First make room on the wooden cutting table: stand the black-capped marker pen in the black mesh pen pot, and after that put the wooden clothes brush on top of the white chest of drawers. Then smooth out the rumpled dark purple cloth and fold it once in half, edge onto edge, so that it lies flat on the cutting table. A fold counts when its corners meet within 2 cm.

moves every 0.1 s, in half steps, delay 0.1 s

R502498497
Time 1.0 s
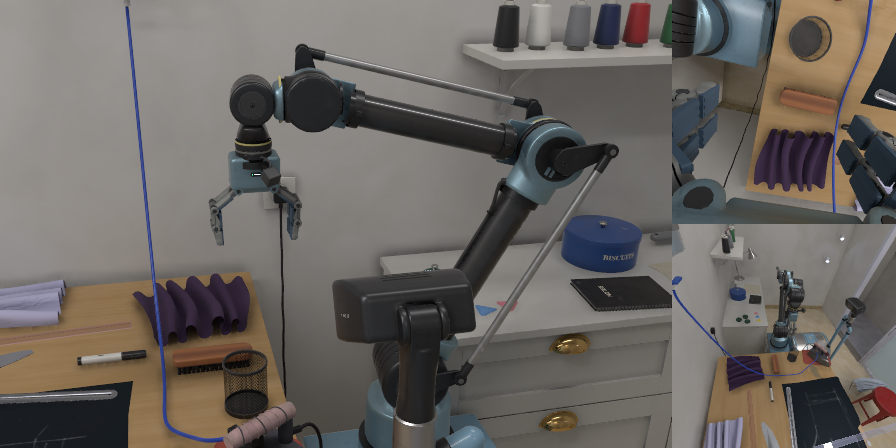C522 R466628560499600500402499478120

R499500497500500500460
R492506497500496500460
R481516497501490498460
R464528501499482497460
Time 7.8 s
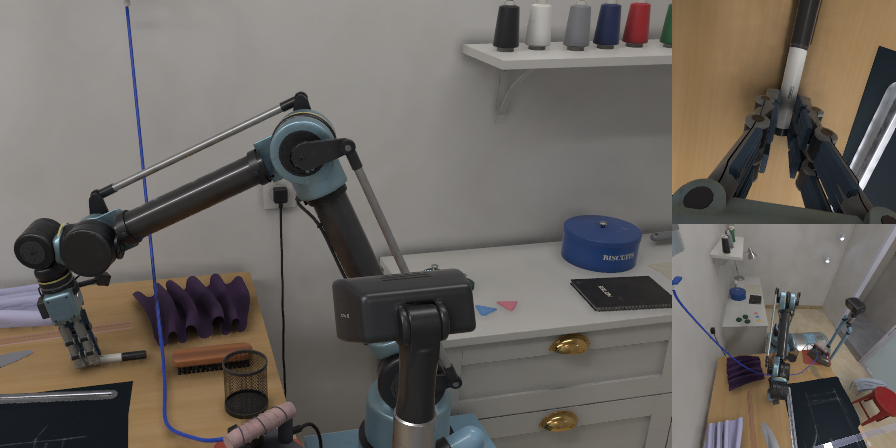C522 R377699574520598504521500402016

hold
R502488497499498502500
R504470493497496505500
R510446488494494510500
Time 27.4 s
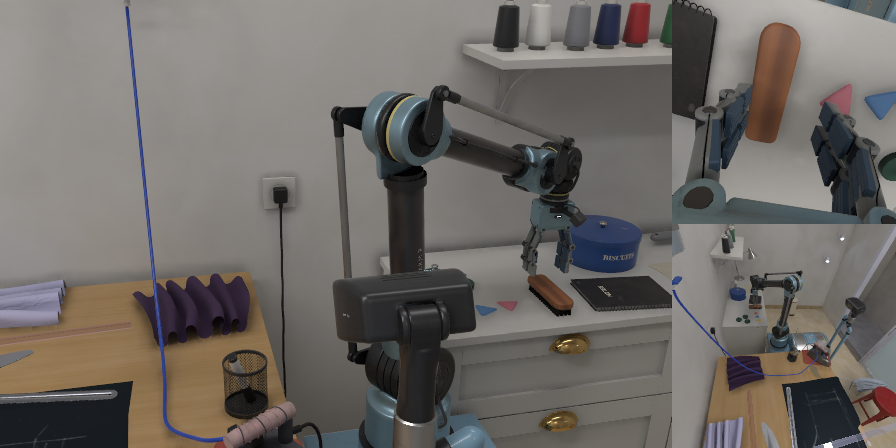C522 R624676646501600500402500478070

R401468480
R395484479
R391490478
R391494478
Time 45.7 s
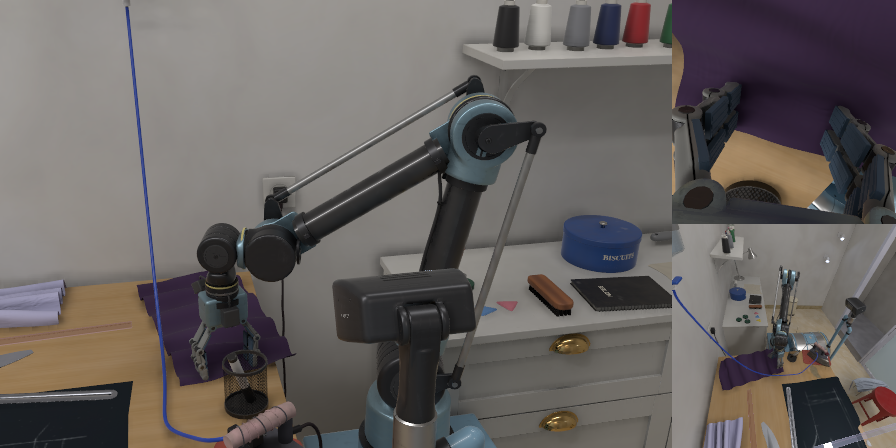C522 R448701571500600500588500547091

R514508466498486499500
R514508466498486499500
R510508469500488500500
R510508473500490500500
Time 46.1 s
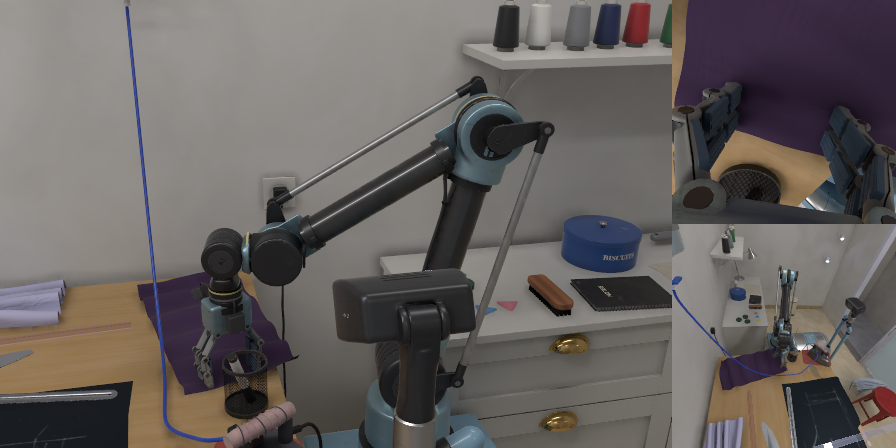C522 R451701564500600500583500556091

R506508483498494499500
R504504490
R500488496
R501466498500502500500
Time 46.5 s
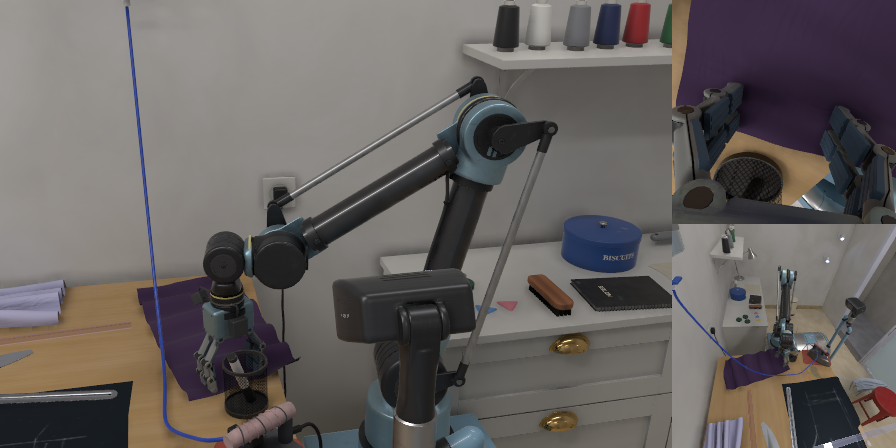C522 R452701561500600500581500559090

R505440503500518500500
R511424512500536500500
R514432519500552500500
R518450521500560500500
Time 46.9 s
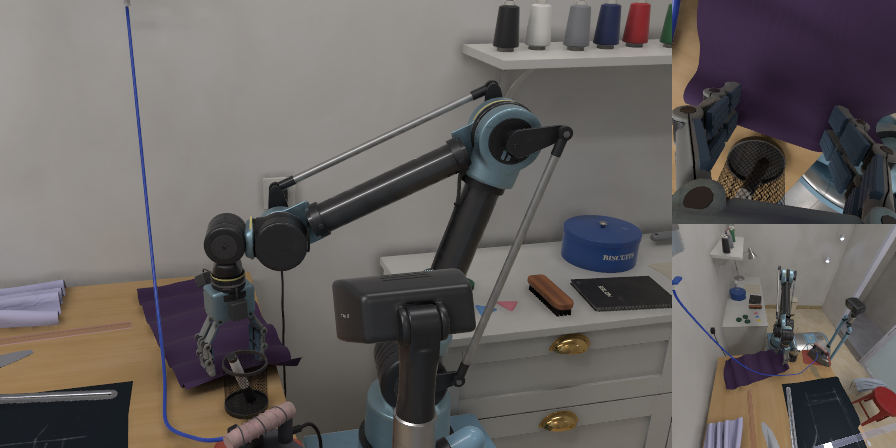C522 R453690563500600500588500548090

R519464522500564500500
R519470522502566501500
R517470522503566499500
R518472523501564498500
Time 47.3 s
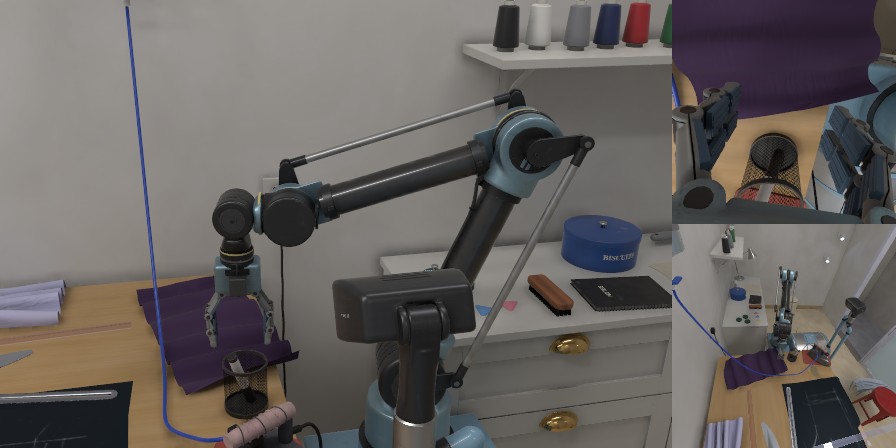C522 R457681569500600500600500497090

R518472523500564500500
R519472522502564501500
R518472521503564499500
R518474521501562498500
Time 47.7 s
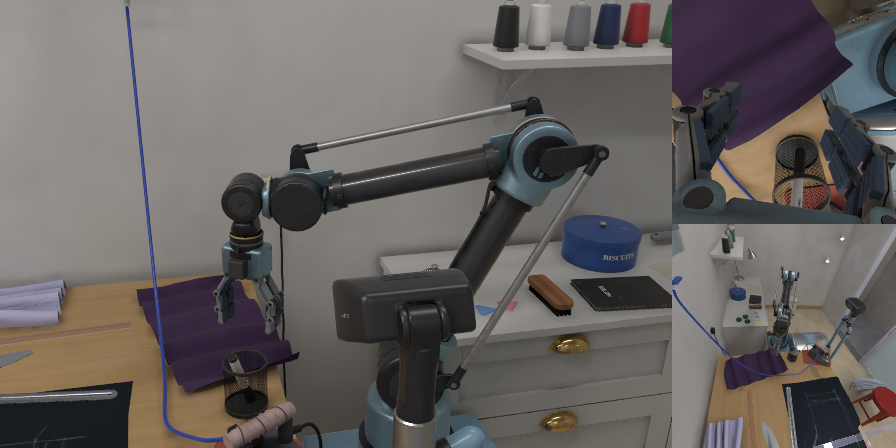C522 R461675574500600500587500452090

R518474521500560500500
R516476520500554500500
R513482513503542499500
R507488507503528499500
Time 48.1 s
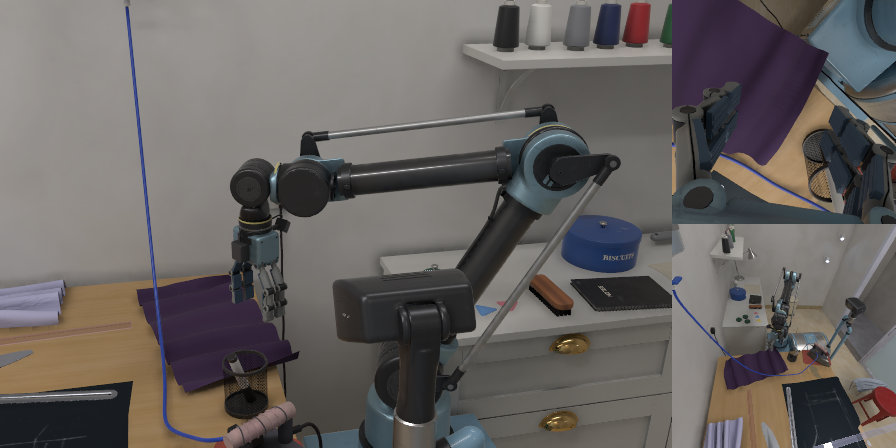C522 R464670579500600499563500422090

R503494502500514500500
R501496498500504500500
hold
hold
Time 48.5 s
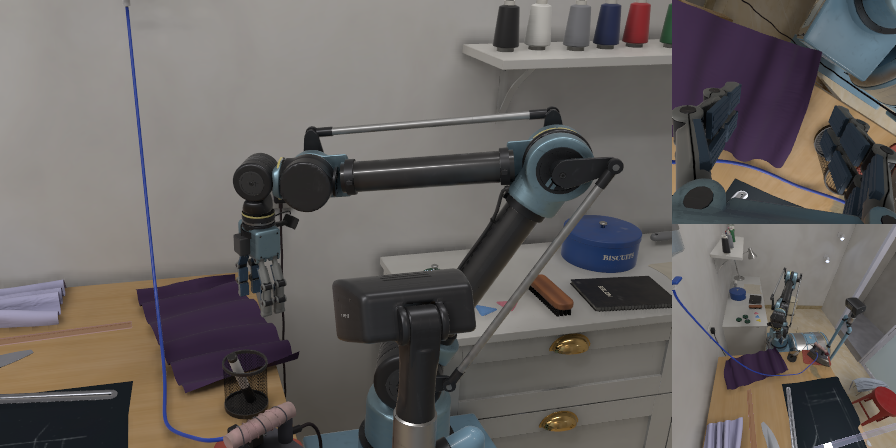C522 R465668580500600500552500414090

R492512486500500500460
R484528473500502500460
R473546457500504500460
R467558444500504500477
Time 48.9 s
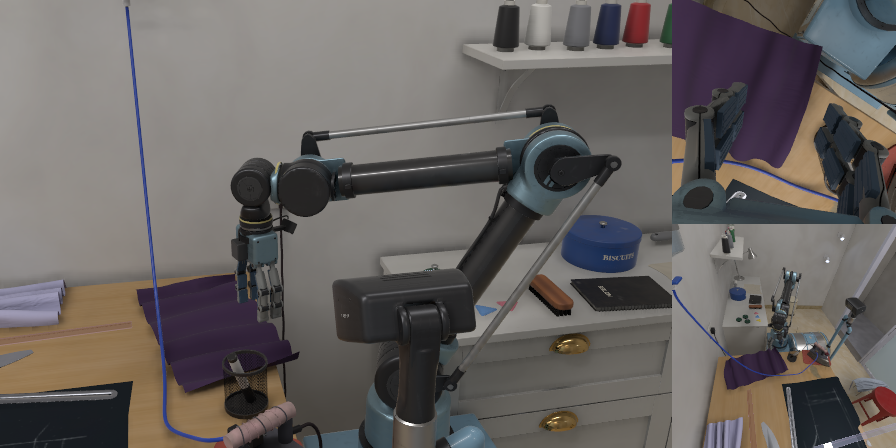C522 R463672577500600500551500414055

R466564441500504500500
R469566447500504500500
R478566464
R488562481
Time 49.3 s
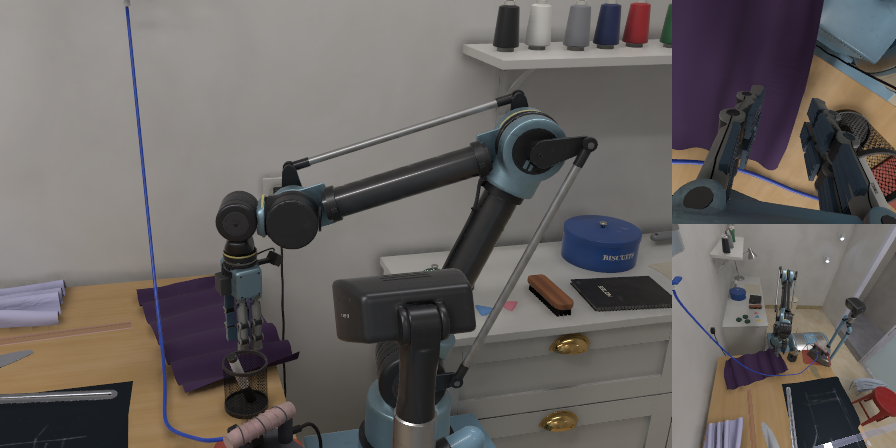C522 R456687566500600501548501412046

R496554491
R500544496
R499532497
R501520498
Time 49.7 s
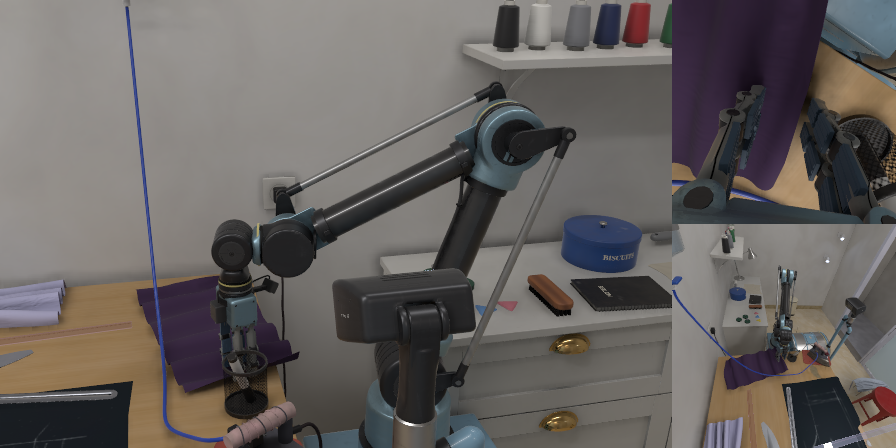C522 R455698564500600500548500412046

R499508497
hold
hold
hold
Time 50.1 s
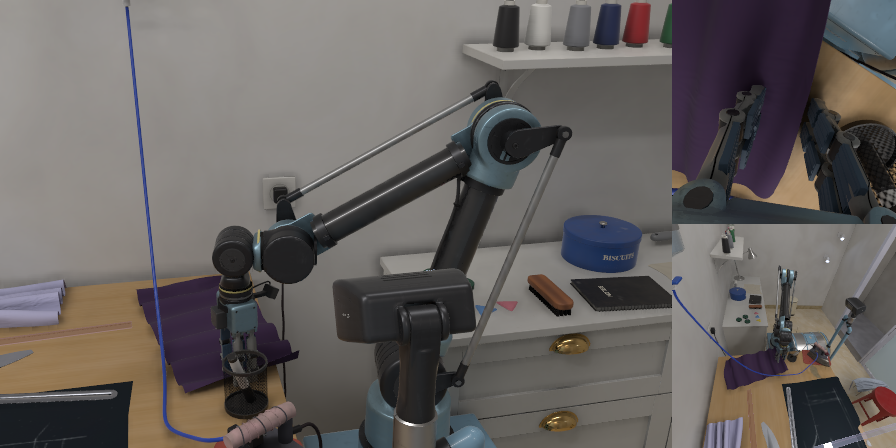C522 R455699564499600501548501412046

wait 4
R500504496498500499460
R499502497498500499460
R499502497498500499460
R502502497498500499466
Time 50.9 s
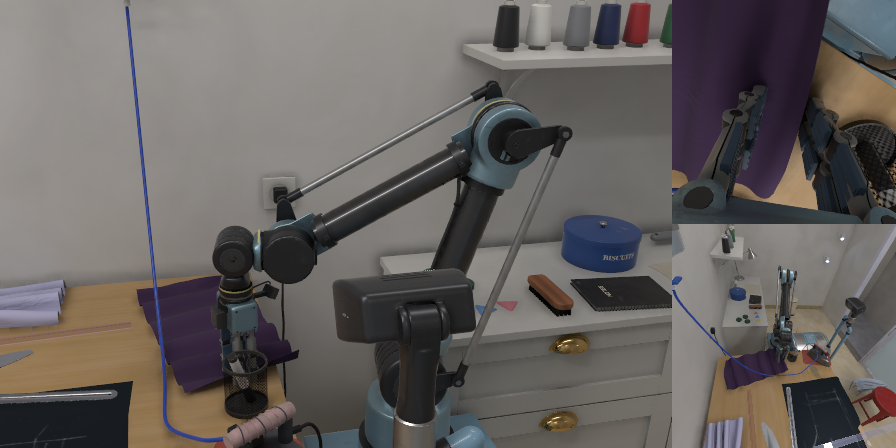C522 R455699564499600501548501412022

hold
hold
R499500497
hold
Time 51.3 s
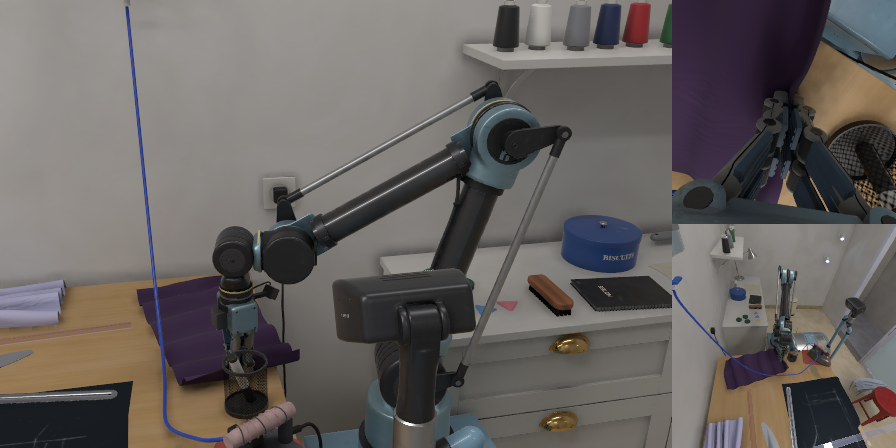C522 R455700564500600500548500412002

hold
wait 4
R499480502
R497458508
R498434515
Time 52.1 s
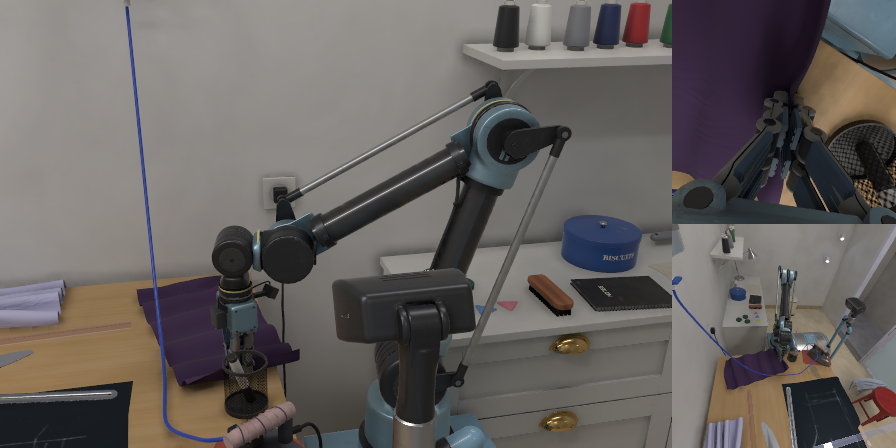C522 R455697565500600500548500412002

R496416521
R491408532
R484408544500502500500
R478416557501504503500
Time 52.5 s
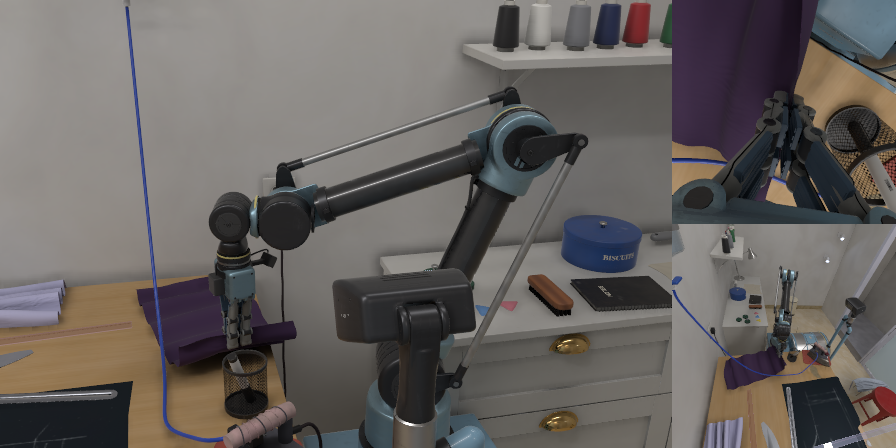C522 R454682570500600499548500412002

R474424567501504503500
R471434576501504503500
R467440581501504503500
R468442584502504504500
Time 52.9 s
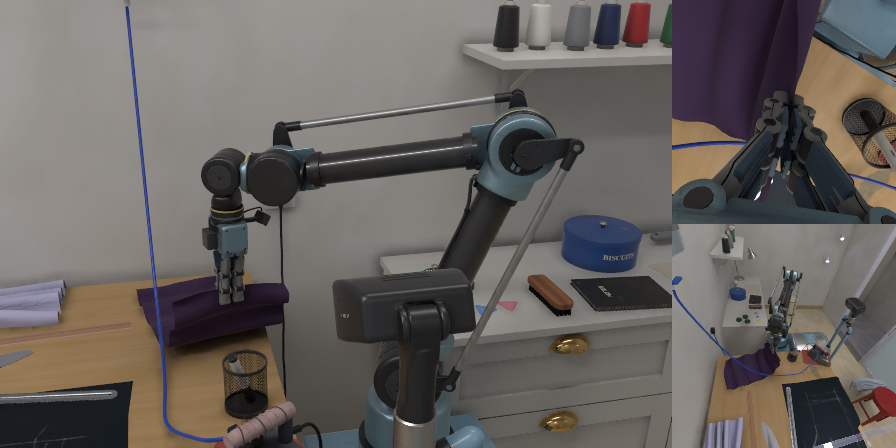C522 R449665584498600498546499411002

R467444586501504506500
R466450587500504504500
R465462589501504503500
R463488592502506504500
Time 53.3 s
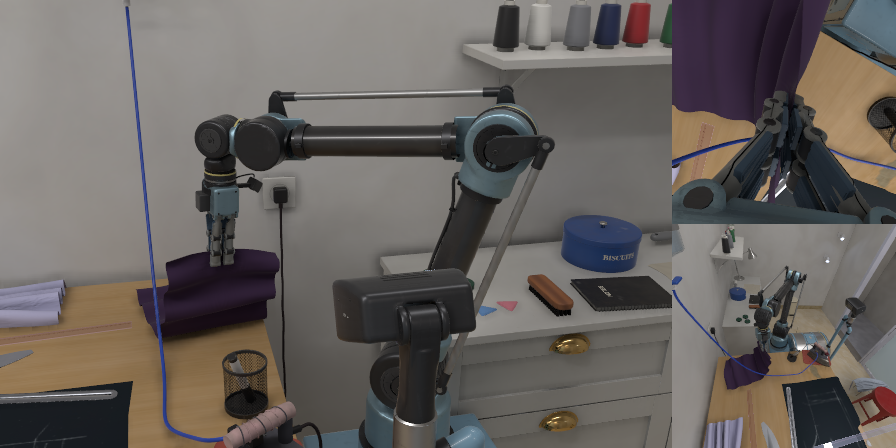C522 R441653605495600497543499410002

R461514591501506506500
R464544583500504504500
R467564574500504504500
R469574568500504504500
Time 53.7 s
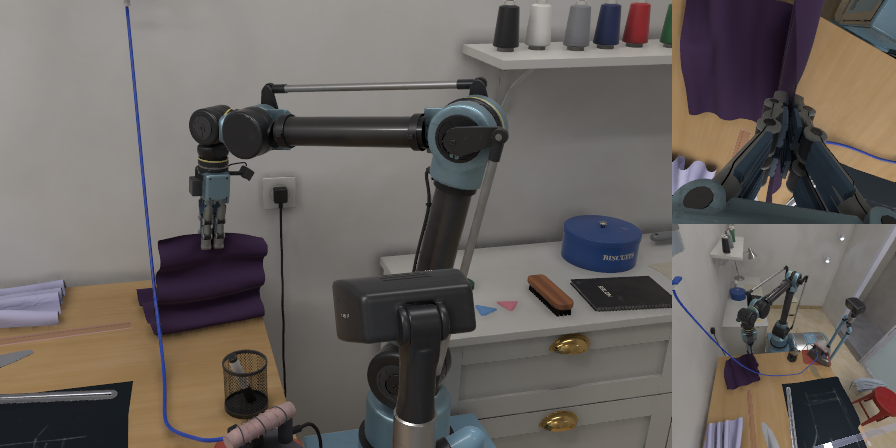C522 R435656622493600496540499409002

R471576564501504503500
R473574561501504503500
R476566556501504503500
R483548541501504503500
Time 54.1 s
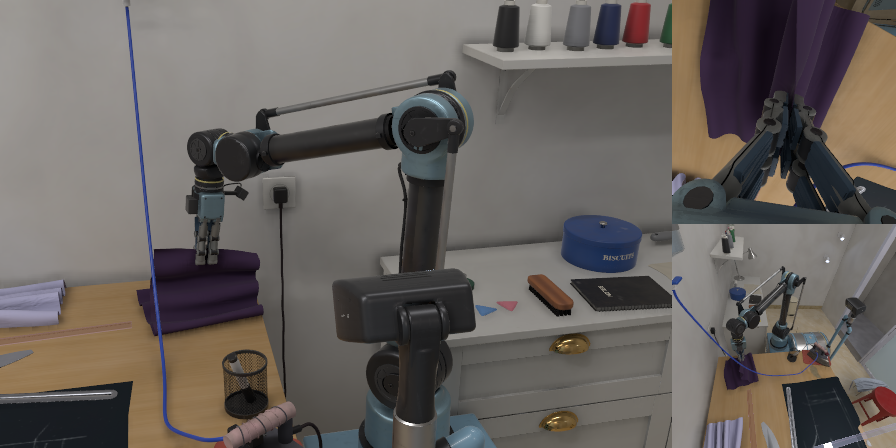C522 R429673637490599495538499407002

R488530526
R494514510
hold
hold
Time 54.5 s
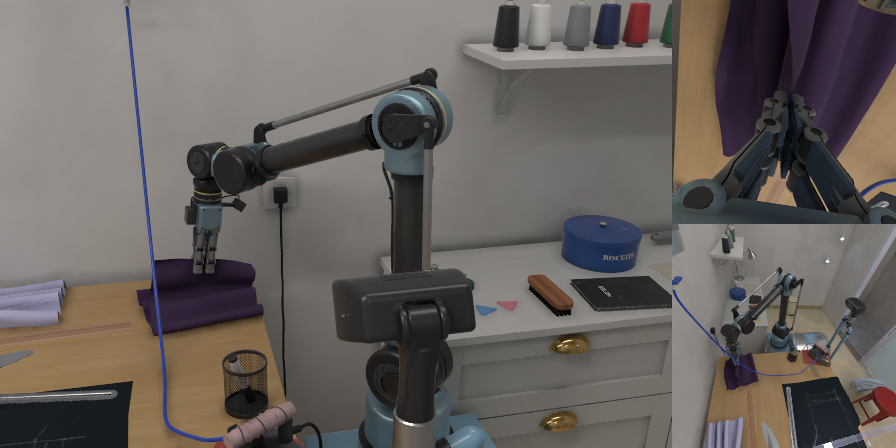C522 R426681644489599495536500407002

hold
hold
hold
hold
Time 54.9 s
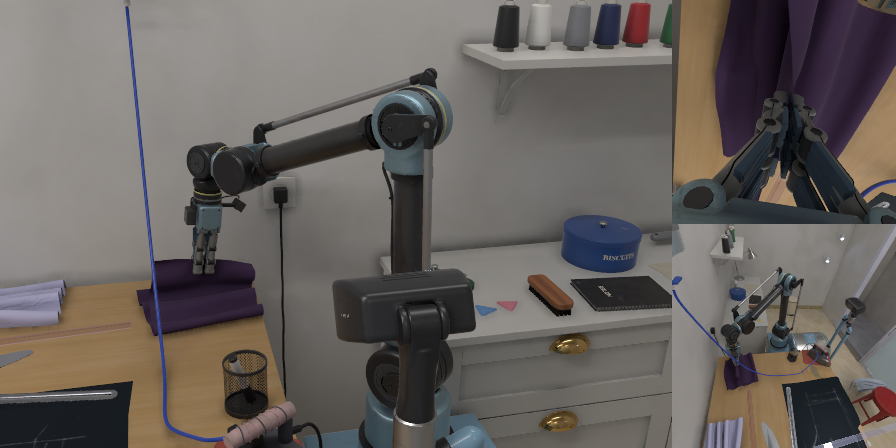C522 R426681644489599495536500407002

hold
hold
hold
hold
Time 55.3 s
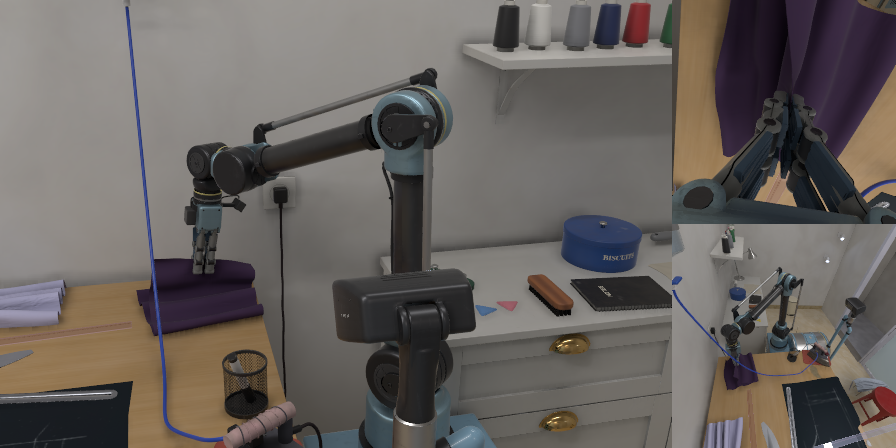C522 R426681644489599495536500407002

hold
hold
hold
hold
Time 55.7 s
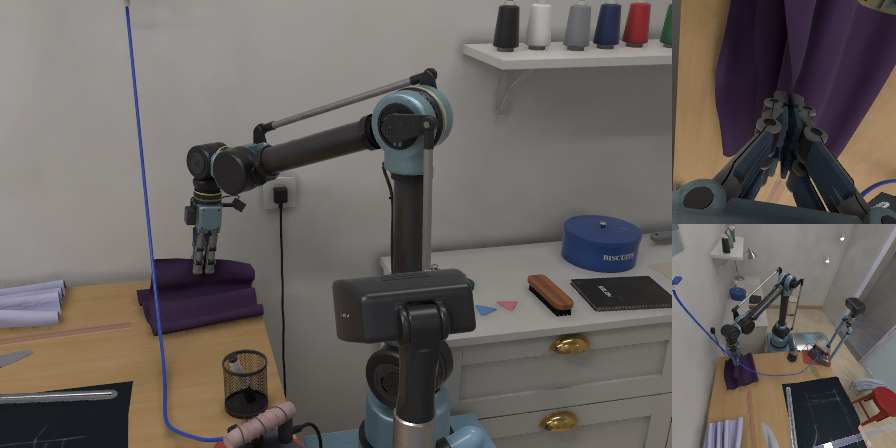C522 R426681644489599495536500407002

hold
hold
R491510514500506500500
R483524527500512500500
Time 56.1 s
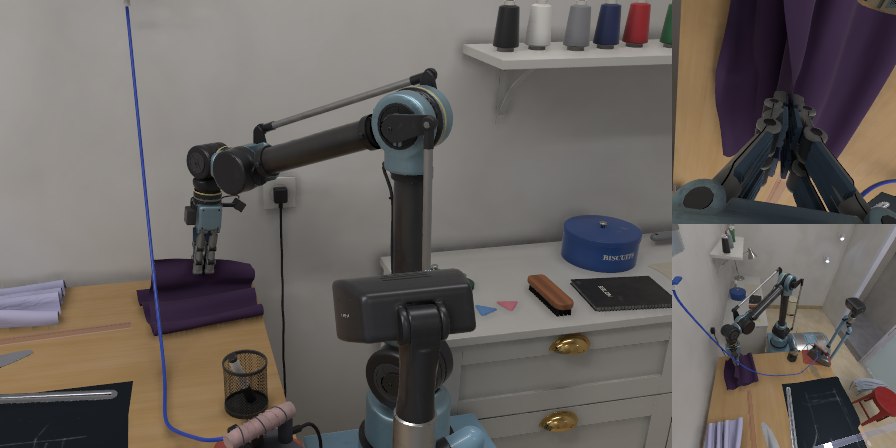C522 R426681644489599495536500407002

R478534538500514500500
R478534543502516501500
R477530544502516501500
R479522541500514500500
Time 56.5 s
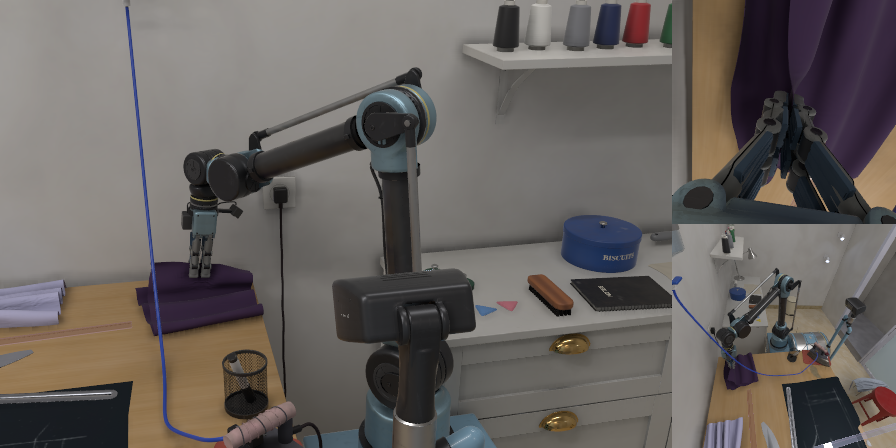C522 R422688651488599496527500404002

R479516534500510500500
R478512527
R476510508503496499500
R475508494502488501500
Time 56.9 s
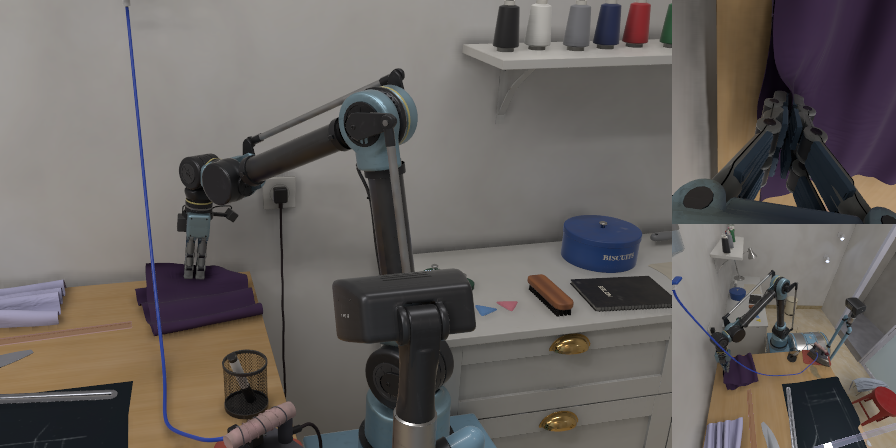C522 R417692659488599497520499402002

R475506487502484501500
R481504488500486500500
R489502491
hold
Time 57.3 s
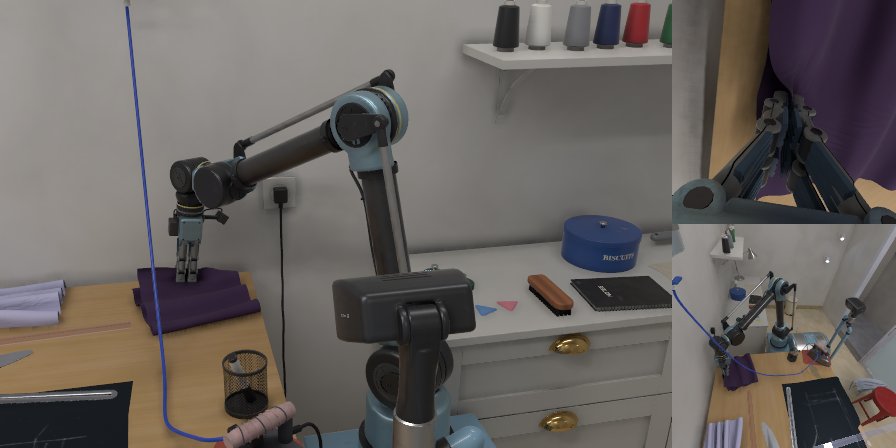C522 R412694658489599496530500405002

hold
hold
hold
R499498497500500500540
R499498497500500500540
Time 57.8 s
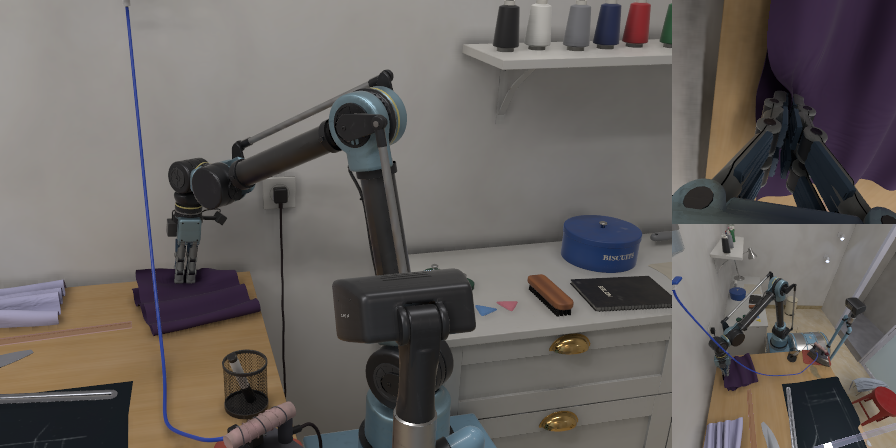C522 R412694658488599496530500405003

R501498498500500500540
R501498498500500500533
hold
hold
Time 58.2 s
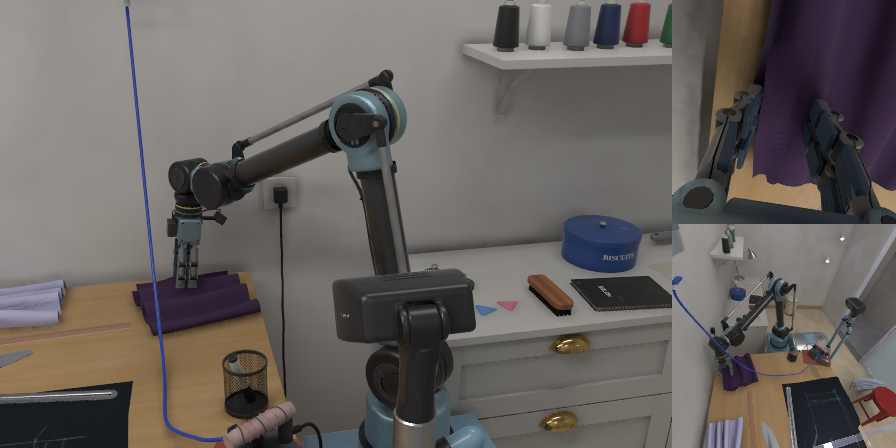C522 R412694658488599496530500405050

R501488498
R503472499
R507450500
R509428501
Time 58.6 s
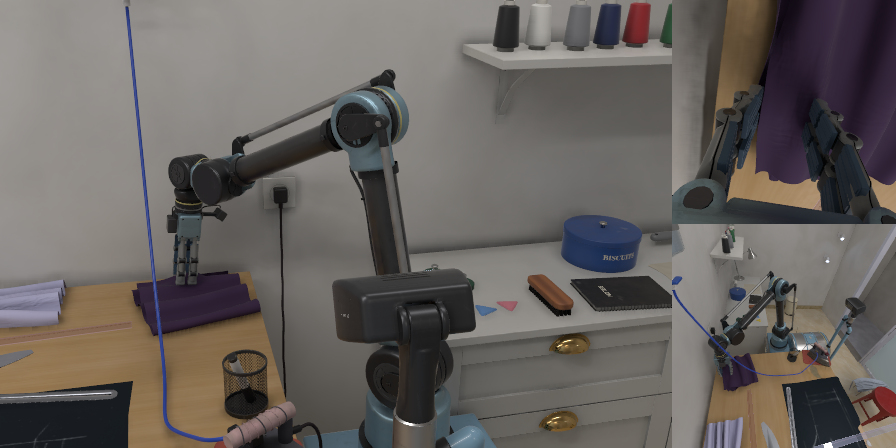C522 R412689658489599496530500405050

R517414506501500498500
R527410513502498497500
R539412520504498493500
R547418527504498490500
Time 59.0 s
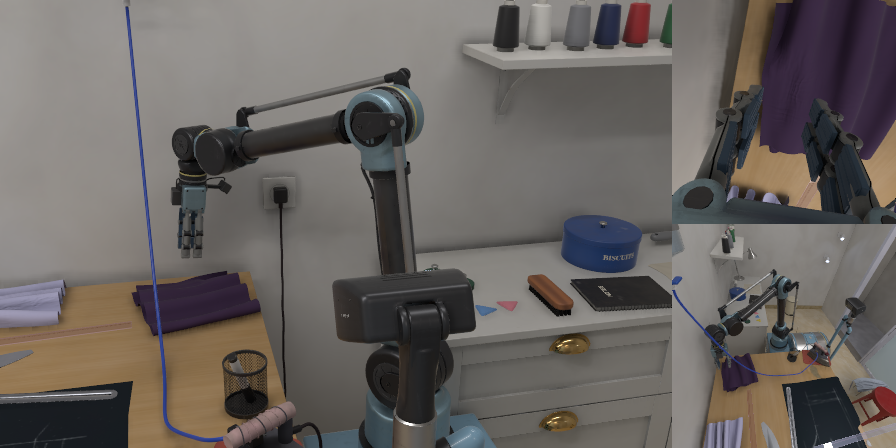C522 R418671661491600497531500405050

R552424530504496490500
R550430529504496490500
R542442524504498490500
R529460518503498492500
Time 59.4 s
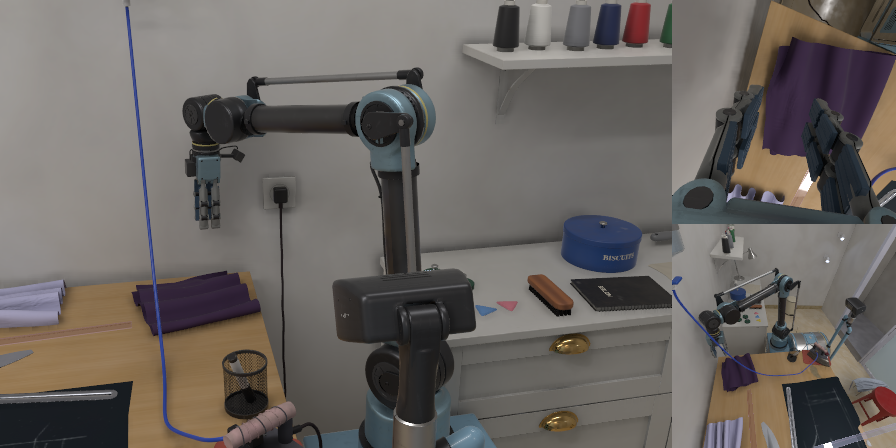C522 R428656667498600499533500406050

R517476511
hold
hold
hold
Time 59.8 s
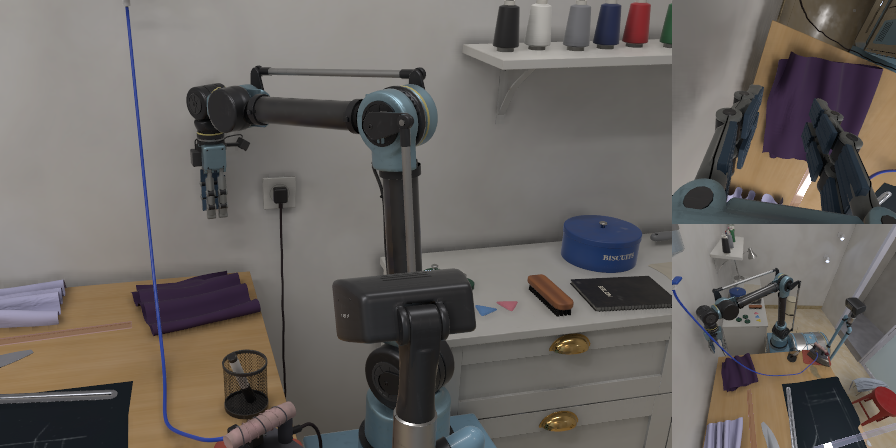C522 R430653669500600499534500406050

R486512491502500501486
R471530486502498501500
R451550481499496502500
R435564475498496503500
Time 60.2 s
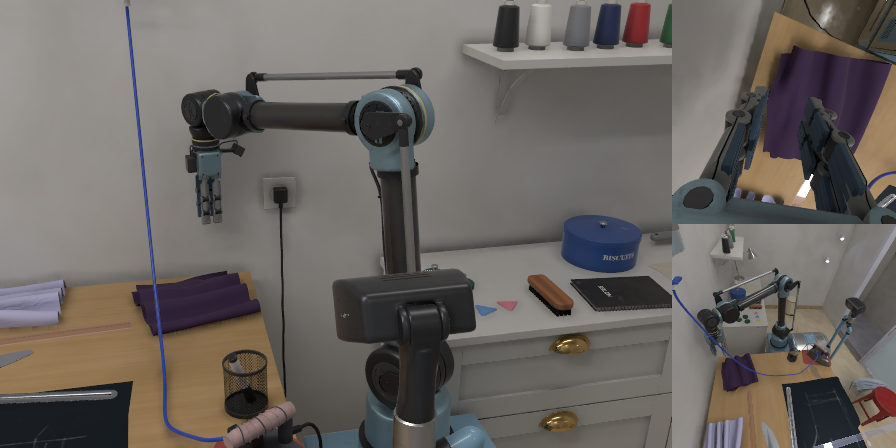C522 R424660666499600500535500406036

R427574473498496503500
R426576472500496504500
R426576474500496504500
R431574475498496503500
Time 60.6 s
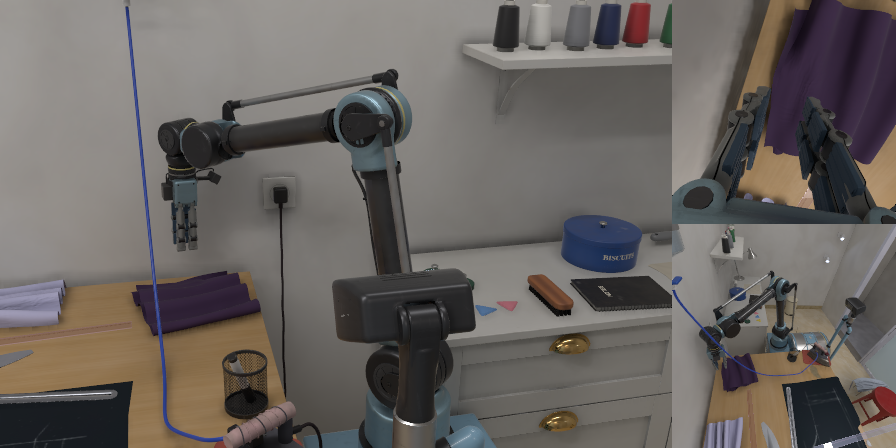C522 R410674662497600499538500407036

R445572479498496503500
R465564485
R480554490
R492546495
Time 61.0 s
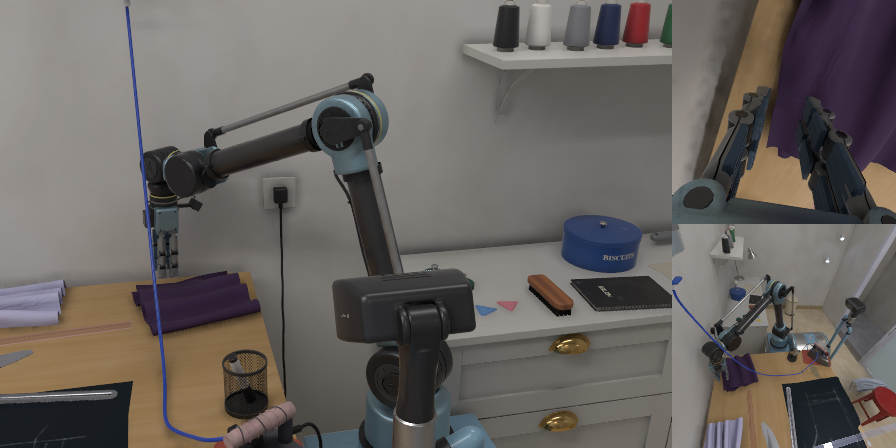C522 R400690658495600498540500408036

R497536498
R498528499
R499516497
R501504498
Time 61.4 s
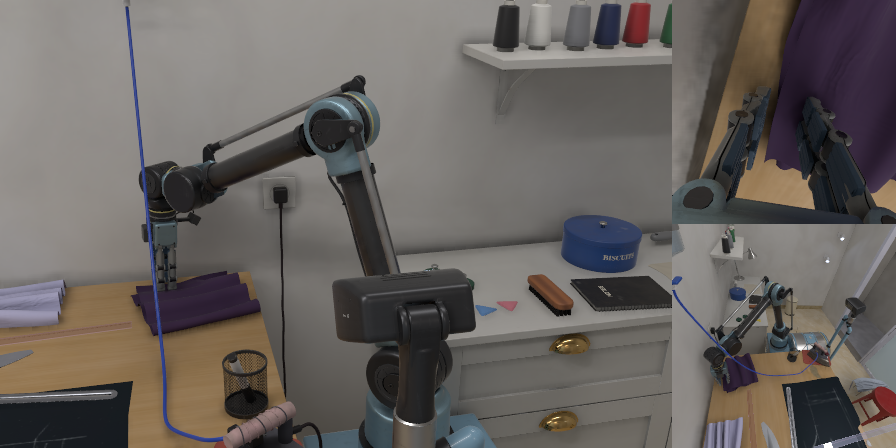C522 R399698658495600498540500408036

R501498498
hold
R501498498500500500464
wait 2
R499496497
hold
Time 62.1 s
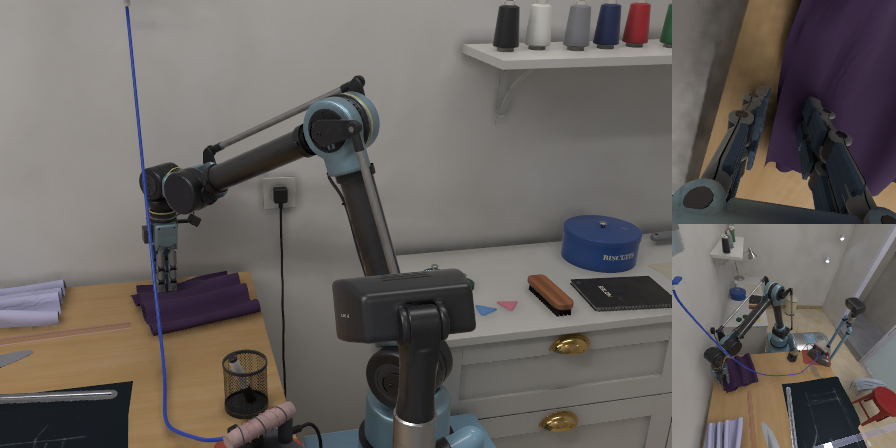C522 R399698658495600498540500408036

hold
hold
hold
hold
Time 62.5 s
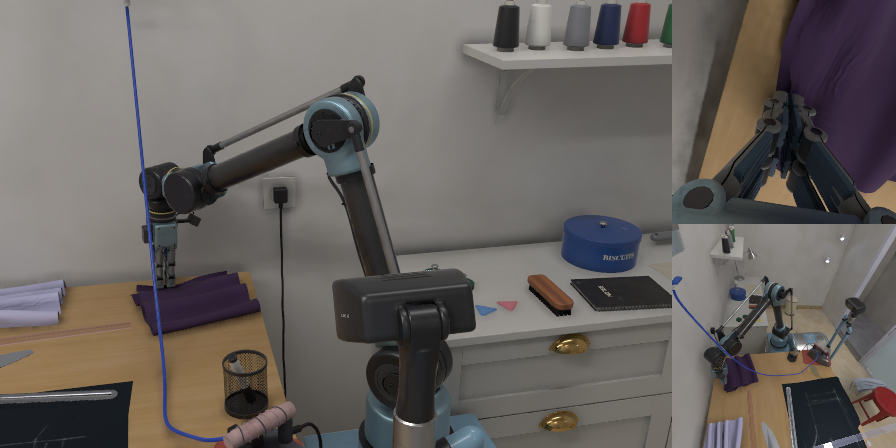C522 R399698658495600498540500408002

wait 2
R498486489500494504500
R493474481498490511500
R491462473499486516500
R487460473498482518500
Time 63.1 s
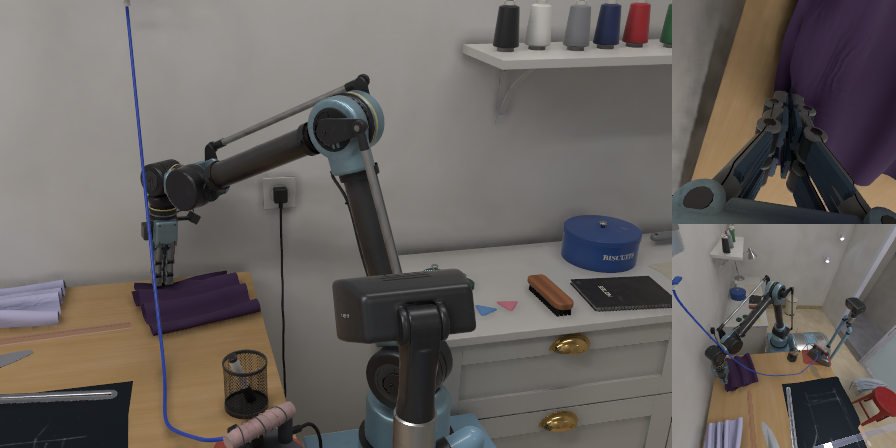C522 R398695656490599497544501410002

R480470480498480515500
R470488495499478509500
R465506506500480504500
R470518514500486500500
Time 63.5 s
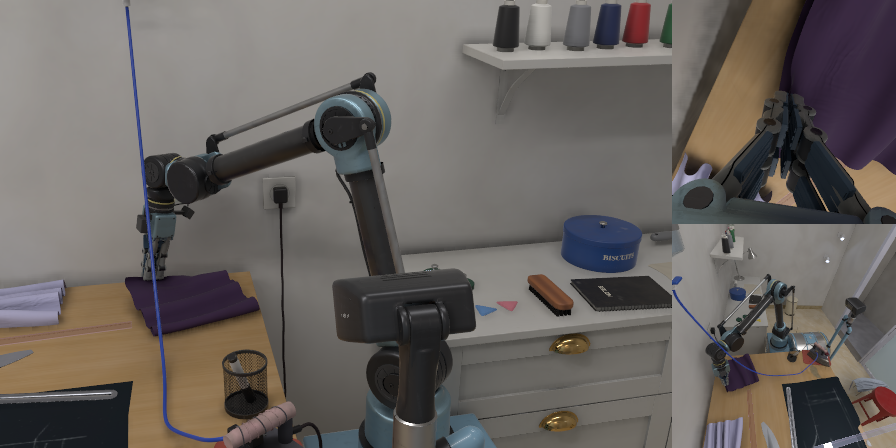C522 R392690653482598494558505419002

R491520514501494498500
R516516505502504497500
R526510500502508497500
R527508498502508497500
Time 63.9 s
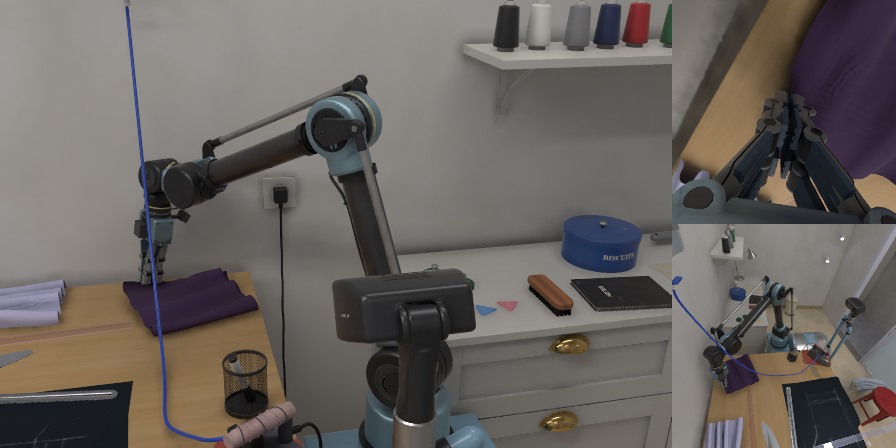C522 R392694655484599494558505419002

R518504497
R507500497501502498500
hold
hold
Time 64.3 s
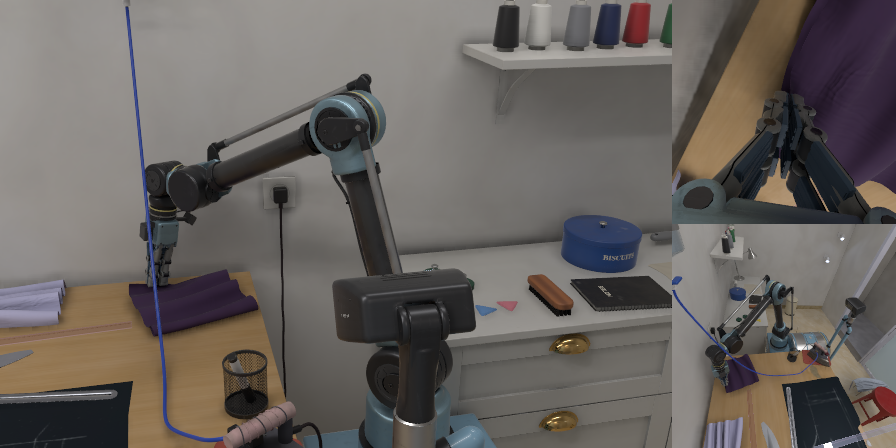C522 R395695655485599495556505417002

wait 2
R501498498500500500540
R501498498500500500540
R501498498500500500540
R499498497500500500535
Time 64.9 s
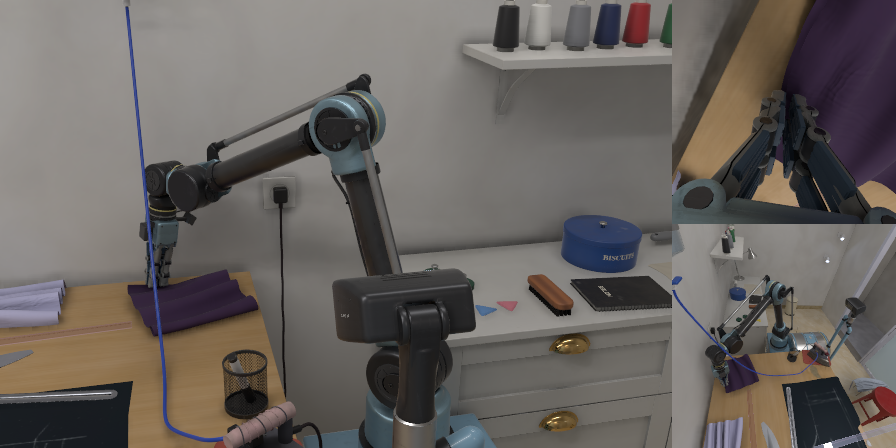C522 R395695655485599495556504417026

hold
hold
R501494498
R506482502
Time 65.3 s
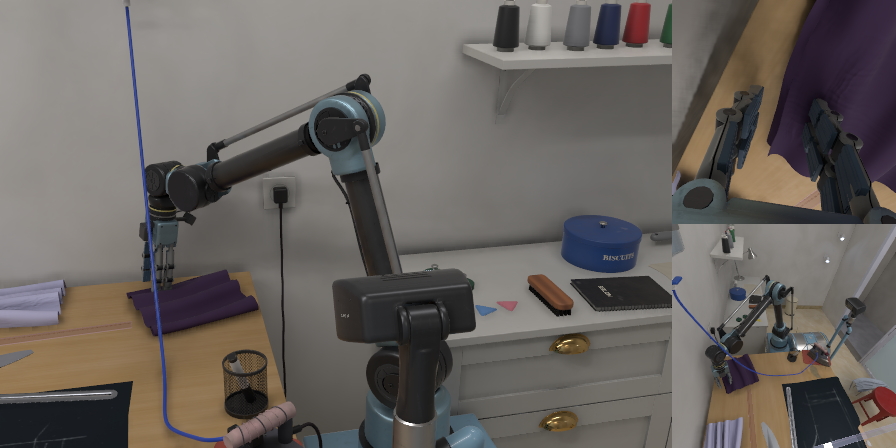C522 R395695655485599495556504417050

R513466501
R521444504
R531428508501502498500
R545422512500506496500
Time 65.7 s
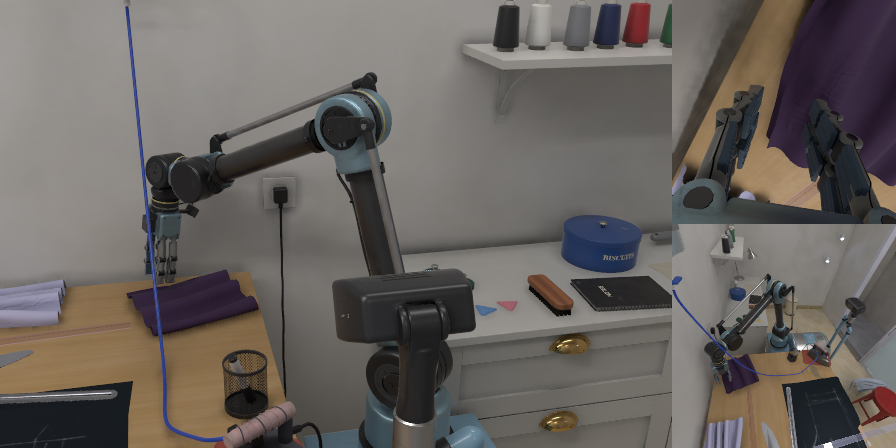C522 R398689656485599495556504417050

R555424518502512494500
R563428524503514492500
R568432524502516489500
R571436526502518489500
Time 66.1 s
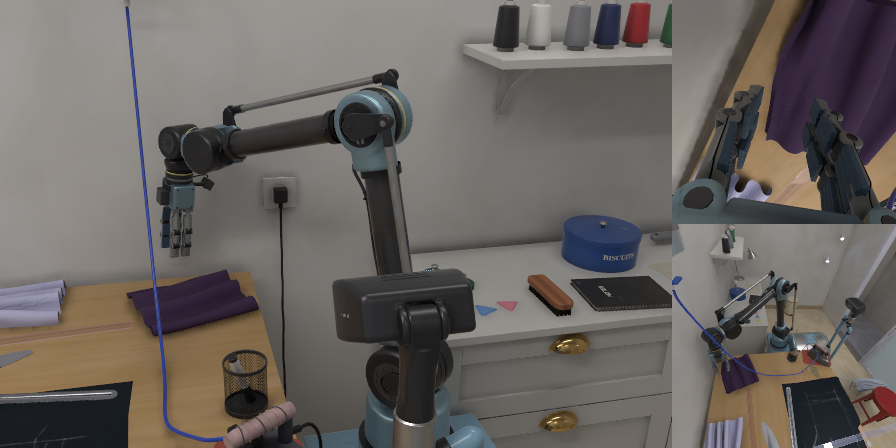C522 R411671661490599497549502413050

R571436526502518489500
R566440523504516490500
R558446520504514490500
R543460515503510492500
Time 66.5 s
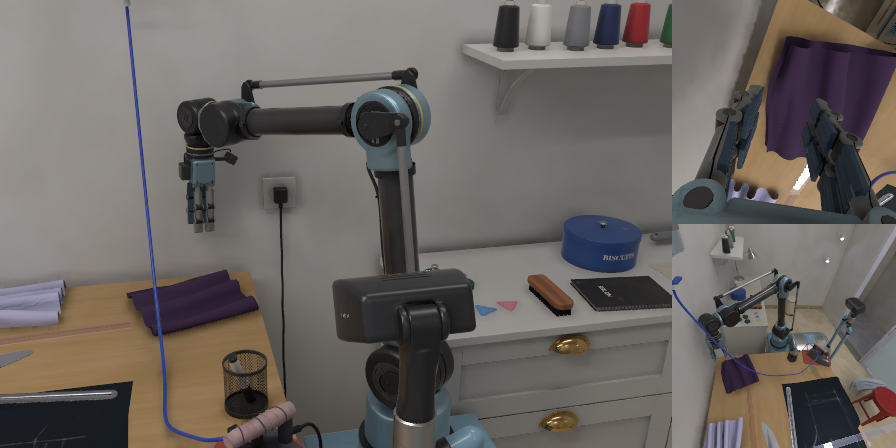C522 R425658666496600499538501407050

R527474510502506494500
R512486503
R506494499501502498500
R501498498
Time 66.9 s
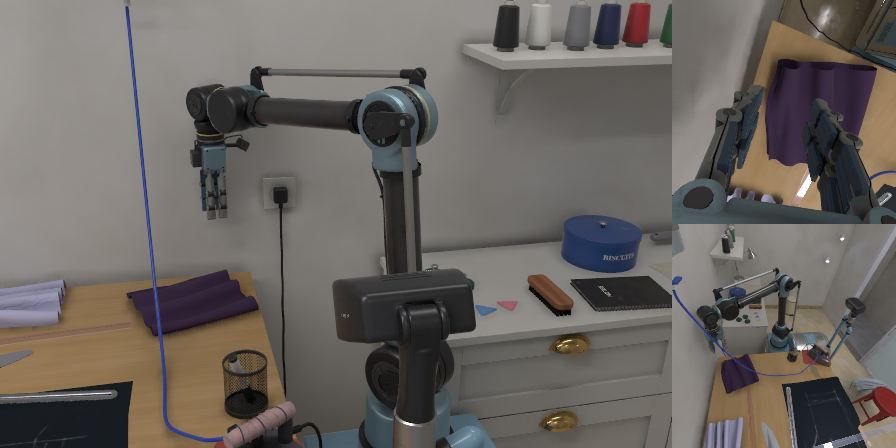C522 R430653668500600500534500406050

hold
R498500496500500500486
R488510492500498500500
R476522489499494502500
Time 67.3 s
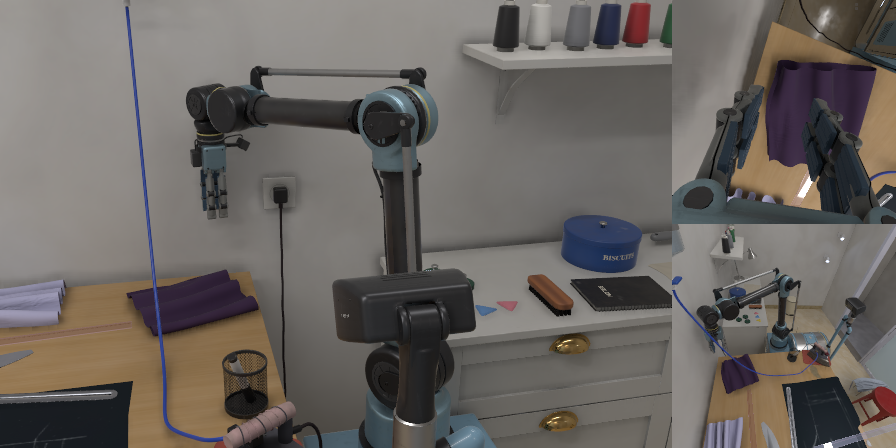C522 R430654668500600500534500406036

R460540481501490503500
R445552475501488503500
R436560471500486504500
R433564472498484503500
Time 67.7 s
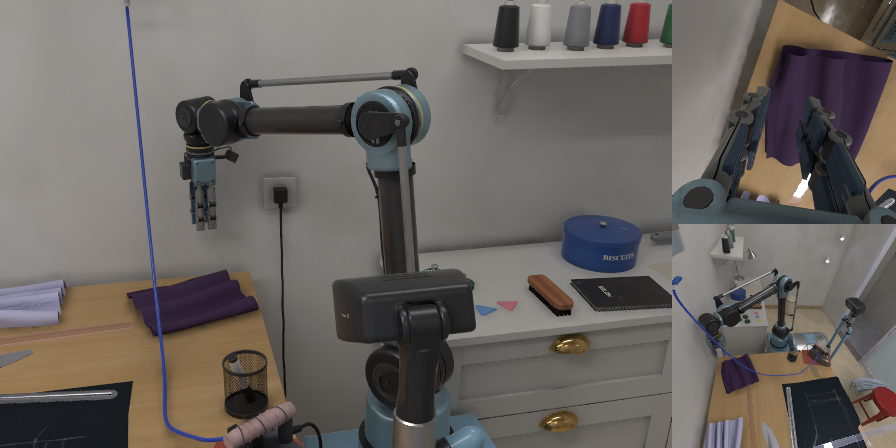C522 R422662665499600500539501408036

R433566472498484503500
R433566472500486504500
R439566473500488504500
R447564476500488504500
